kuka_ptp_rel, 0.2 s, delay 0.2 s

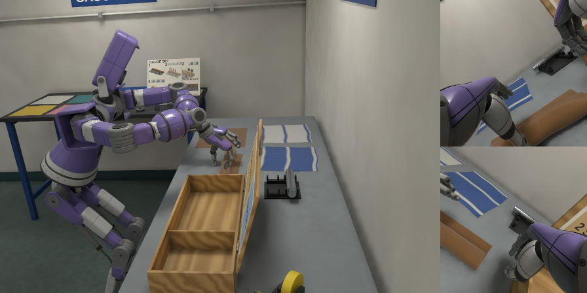R joints 127 46 -91 87 -108 69 -135, 636 -214 964, -9 0 -100, 100 0 -9, 22, tips 15 28 124, 21 65 125, 4 65 126, -13 66 122. L joints 124 21 -101 99 33 -72 90, 635 -13 943, 34 -2 -94, -94 4 -34, 96, tips 17 10 124, 21 -106 124, 4 -107 125, -12 -107 121. Torso joints 366. Base. Camera 832 -1695 1628, -12 92 -37, 99 11 -6

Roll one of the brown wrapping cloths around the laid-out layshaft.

R: GRIP(21.9)
L: PTP_REL {A1 -0.47, A2 -0.05, A3 -0.02, A4 -0.34, A5 0.05, A6 0.30, A7 -0.07}
L: GRIP(68.6)
L: SET_thumb({thumb_x 0.7, thumb_y -6.4, thumb_z -0.2})
L: SET_index({index_x -0.1, index_y 5.8, index_z -0.2})
L: SET_middle({middle_x 0.1, middle_y 5.9, middle_z 0.0})
L: SET_ring({ring_x 0.0, ring_y 6.4, ring_z 0.1})
